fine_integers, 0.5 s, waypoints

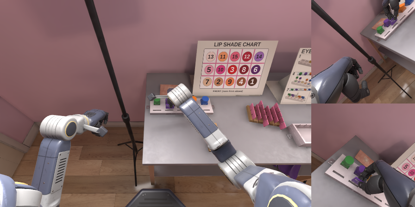R 549 -77 71, 1 -4 -100, 100 -1 1, 0, tips 15 40 124, 23 55 126, 7 55 125, -10 43 56, -22 42 51. L 402 228 97, 0 0 -100, -98 20 0, 11, tips 17 -29 107, 17 -65 108, 6 -43 74, -10 -40 66, -22 -39 59. Base. Head 0 53. Camera 107 1 662, 60 0 -80, 0 -100 0
54863,-7705,7090,22099,21846,-316,0,1507,4021,12444,2313,5456,12559,692,5482,12499,-999,4315,5583,-2183,4162,5059,40246,22792,9723,19874,-24320,-11,1073,1726,-2859,10652,1743,-6540,10766,628,-4325,7415,-983,-4026,6618,-2151,-3892,5938,0,0,0,16,9195

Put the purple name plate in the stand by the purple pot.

54848,-7440,5789,21470,21238,-1168,14,1726,6259,11504,2078,4248,12058,517,4484,11940,-1032,4256,5608,-2109,4082,5127,40251,22800,9717,19851,-24345,-3,1046,1724,-2843,10653,1719,-6539,10757,625,-4326,7426,-991,-4013,6580,-2109,-3941,5908,6,-9,-1,15,9190
